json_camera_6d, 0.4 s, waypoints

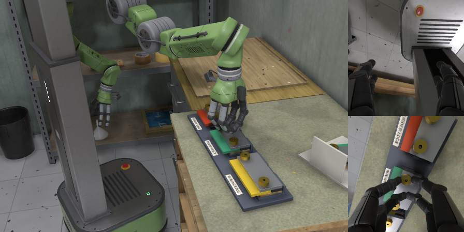R 147 29 1014, 5 86 51, 79 -34 50, 17, tips 18 -15 147, 18 17 146, -18 5 142, -18 -5 142. L -376 11 1834, -31 91 27, 53 41 -75, 126, tips 18 74 147, 18 -74 147, -18 -74 147, -18 74 147. Base. Camera 1465, -5 -86 -50
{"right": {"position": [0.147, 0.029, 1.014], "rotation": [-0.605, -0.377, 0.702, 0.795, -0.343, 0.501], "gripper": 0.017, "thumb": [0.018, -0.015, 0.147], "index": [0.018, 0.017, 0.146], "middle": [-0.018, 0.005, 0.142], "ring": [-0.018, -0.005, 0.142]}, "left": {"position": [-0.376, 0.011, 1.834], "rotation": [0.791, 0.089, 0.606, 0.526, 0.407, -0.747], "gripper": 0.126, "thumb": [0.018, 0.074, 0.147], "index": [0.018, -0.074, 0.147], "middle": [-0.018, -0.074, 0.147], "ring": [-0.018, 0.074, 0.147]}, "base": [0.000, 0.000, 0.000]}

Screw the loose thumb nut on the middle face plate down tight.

{"right": {"position": [0.146, 0.030, 1.013], "rotation": [-0.521, -0.411, 0.748, 0.852, -0.303, 0.427], "gripper": 0.001, "thumb": [0.019, 0.008, 0.135], "index": [0.017, -0.014, 0.130], "middle": [-0.018, -0.013, 0.132], "ring": [-0.018, 0.013, 0.132]}, "left": {"position": [-0.376, 0.011, 1.834], "rotation": [0.791, 0.089, 0.606, 0.526, 0.407, -0.746], "gripper": 0.126, "thumb": [0.018, 0.074, 0.147], "index": [0.018, -0.074, 0.147], "middle": [-0.018, -0.074, 0.147], "ring": [-0.018, 0.074, 0.147]}, "base": [0.000, 0.000, 0.000]}
